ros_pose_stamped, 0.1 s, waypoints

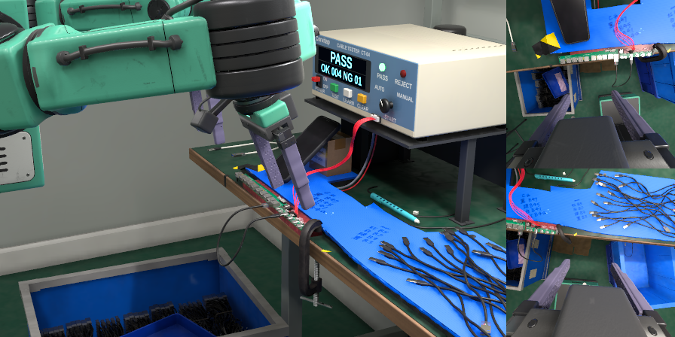R 461 -71 123, 35 0 -94, 1 -100 0, 79. L 471 249 122, 14 -1 -99, -3 -100 0, 80. Camera -1 -948 497, 40 86 -33, 91 -42 -1
right_pose: {position: {x: 0.4613, y: -0.0708, z: 0.1228}, orientation: {x: -0.984, y: -0.004, z: -0.176, w: 0.000}}
right_gripper: {position: 0.0789}
left_pose: {position: {x: 0.4707, y: 0.2492, z: 0.1225}, orientation: {x: 0.997, y: -0.015, z: 0.071, w: 0.003}}
left_gripper: {position: 0.0800}

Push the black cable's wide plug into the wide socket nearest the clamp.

finished: true
